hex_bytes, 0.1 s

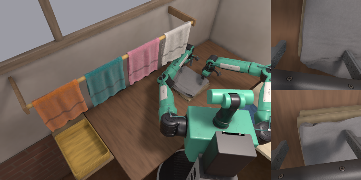R 526 1183 1103, -2 100 4, -71 1 -70, 110. L 400 1192 1259, 7 100 -2, -78 4 -63, 110. Base. Camera 1258, -3 76 65, 100 4 0

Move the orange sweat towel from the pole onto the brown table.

7FB81579F7F781372100080D80D7E2854808805011800800800
